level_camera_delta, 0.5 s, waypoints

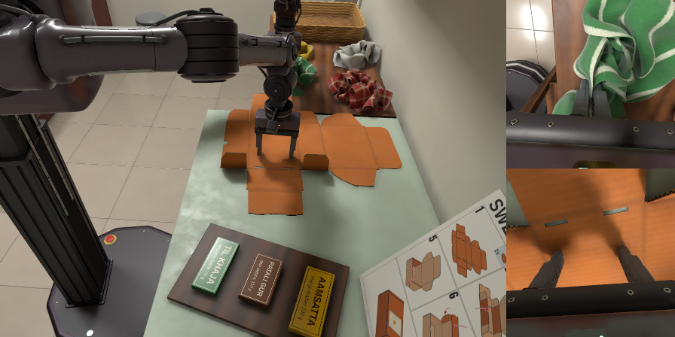R 69 626 747, 0 100 0, -99 0 13, 76. L 110 589 1158, 0 100 -2, 100 -1 -8, 4. Base. Camera 641, 1 68 74, 100 -1 0

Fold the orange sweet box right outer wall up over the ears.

R500511498 L499501508501500500496 B500500500
